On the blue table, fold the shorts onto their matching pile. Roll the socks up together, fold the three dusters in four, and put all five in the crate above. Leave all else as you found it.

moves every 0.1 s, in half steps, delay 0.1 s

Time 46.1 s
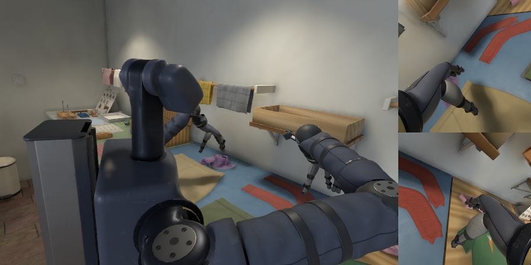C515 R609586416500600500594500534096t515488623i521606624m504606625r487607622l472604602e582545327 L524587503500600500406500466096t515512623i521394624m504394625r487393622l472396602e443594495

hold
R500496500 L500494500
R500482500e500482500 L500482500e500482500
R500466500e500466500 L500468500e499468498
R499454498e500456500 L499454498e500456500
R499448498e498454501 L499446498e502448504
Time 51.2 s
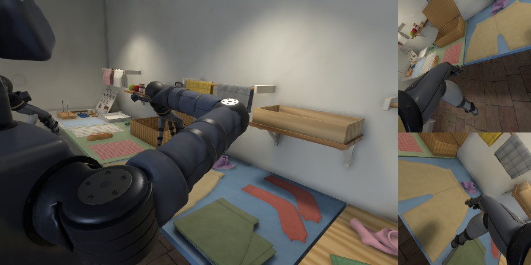C515 R476563460500600500537500593096t515488623i521606624m504606625r487607622l472604602e524522380 L354565455500600500463500407096t515512623i521394624m504394625r487393622l472396602e307571389

B515500519
R500502504 B526501534
L499504507 B536502549
L496504506 B544503559
R495502504 B551504566
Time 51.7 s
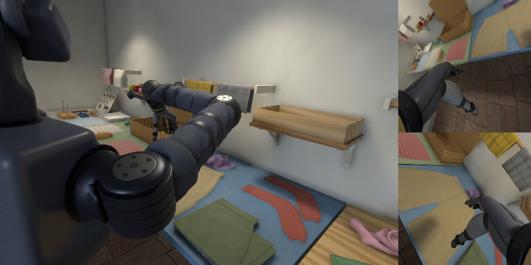C515 R462563481500600500525500597096t515488623i521606624m504606625r487607622l472604602e520522407 L342565460500600500475500403096t515512623i521394624m504394625r487393622l472396602e303571389

L497502499 B557504572
B561505575
R499502503 B562505578
B562506577
B561505574
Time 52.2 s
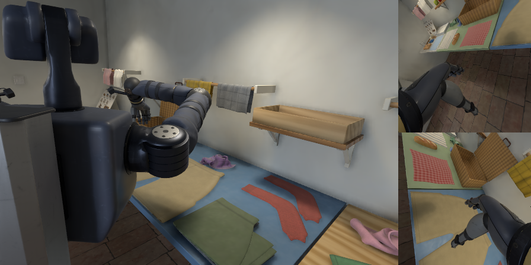C515 R422563518500600500497500600096t515488623i521606624m504606625r487607622l472604602e499522464 L314565464500600500503500400096t515512623i521394624m504394625r487393622l472396602e296572385

B557505568
B552504561
B545504552
B537503542
R503496497 L503496497 B527502530
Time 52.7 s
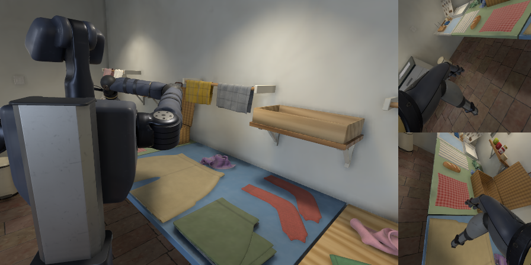C515 R383564539500600500474500597096t515488623i521606624m504606625r487607622l472604602e470522503 L290565461500600500526500403096t515512623i521394624m504394625r487393622l472396602e292572380

R505496496 L504496498 B517502517
R510496498 L506496500
hold
hold
hold
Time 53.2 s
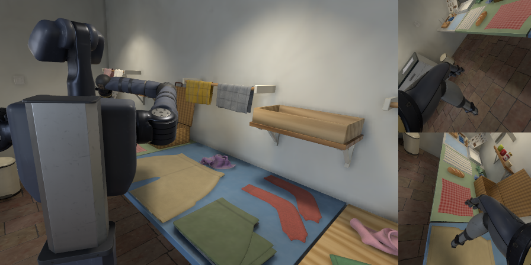C515 R380563542500600500472500596096t515488623i521606624m504606625r487607622l472604602e467522509 L288565462500600500528500404096t515512623i521394624m504394625r487393622l472396602e291571381

R496502500
hold
hold
hold
hold
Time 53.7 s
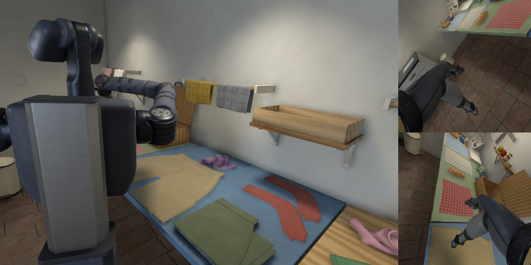C515 R379563541500600500471500596096t515488623i521606624m504606625r487607622l472604602e467522509 L287565461500600500529500404096t515512623i521394624m504394625r487393622l472396602e291571380

hold
B500500500
R499502498498500501500
R498506494493500505500
R491512489487500510500
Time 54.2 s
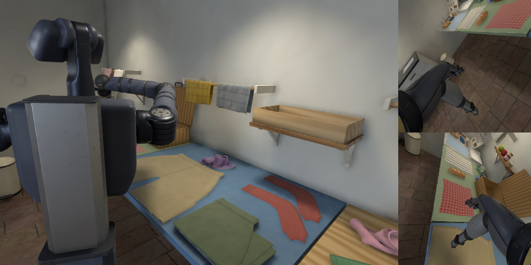C515 R378564540499600498471502596096t515488623i521606624m504606625r487607622l472604602e467523509 L287565461500600500529500404096t515512623i521394624m504394625r487393622l472396602e291571380

R485518485481502517500
R482524477473504522500e511524506
R478526473466504527500e513522505
R473524468459506532500e516532506
R469518463453510537500e518544507
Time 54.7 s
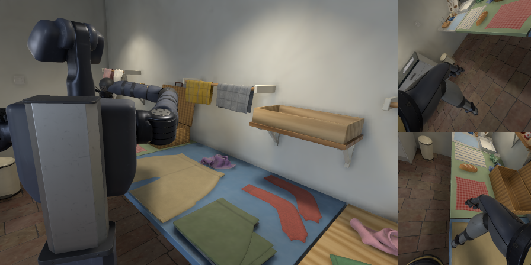C515 R371570533476593471472522593096t515488623i521606624m504606625r487607622l472604602e470530511 L287565461500600500529500404096t515512623i521394624m504394625r487393622l472396602e291571380

R469512463446514542500e520548507
R468502466441518544500e526556504
R471490473434522549500e528560504
R475476487427526552500e534560499
R484468503420532553500e535562496
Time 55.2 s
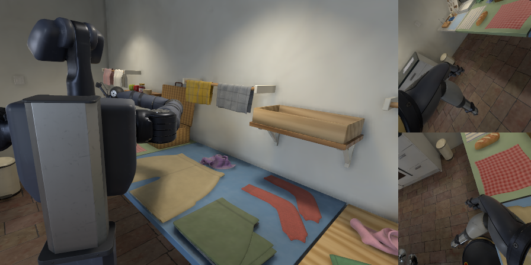C515 R361567523436543437469561573096t515488623i521606624m504606625r487607622l472604602e477545511 L287565461500600500529500404096t515512623i521394624m504394625r487393622l472396602e291571380

R494458526417538555500e536570492
R509456553412544554500e542570487
R529460579408550554500e544572481
R550470605403552554500e545572477
R569472623402554556500e544562475
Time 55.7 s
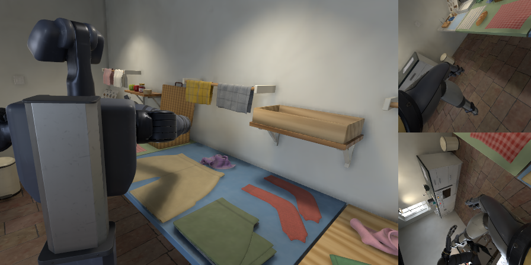C515 R365553542413458473452584524096t515488623i521606624m504606625r487607622l472604602e488563508 L287565461500600500529500404096t515512623i521394624m504394625r487393622l472396602e291571380

R583464630404552555500e539542479
R595458627408548556500e537530480
R606466623411546557500e534522483
R617488618409544558500
R624512610408542556500
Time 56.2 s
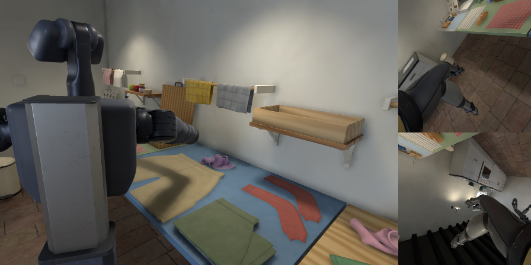C515 R393544580453436561415552490096t515488623i521606624m504606625r487607622l472604602e498571503 L287565461500600500529500404096t515512623i521394624m504394625r487393622l472396602e291571380

R625532595410540555500
R621552577410536555500e529516481
R614570559411534552500
R603580539414530549500
R594584521418530547500e527510482
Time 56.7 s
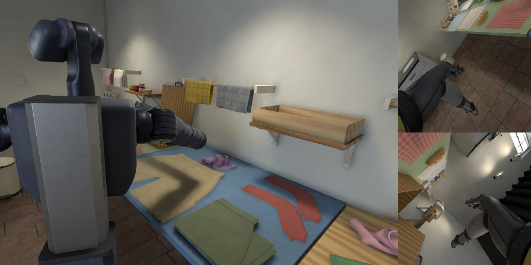C515 R428562601501499600400497501096t515488623i521606624m504606625r487607622l472604602e507574498 L287565461500600500529500404096t515512623i521394624m504394625r487393622l472396602e291571380

R587588507419528545500e523512482
R580588495420528542500e524502485
R580586488422532537500e526492489
R578582480425532534500e525488492
R577572472430532529500e525486492
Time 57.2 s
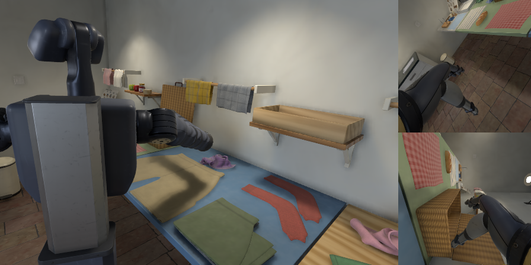C515 R451589599513570570412475541096t515488623i521606624m504606625r487607622l472604602e514574494 L287565461500600500529500404096t515512623i521394624m504394625r487393622l472396602e291571380

R570560466435532525500e522482495
R561548464440530523500e520480496
R549536462447528522500e517484495
R541526463454524519500e514488496
R534518466462520514500e512488497
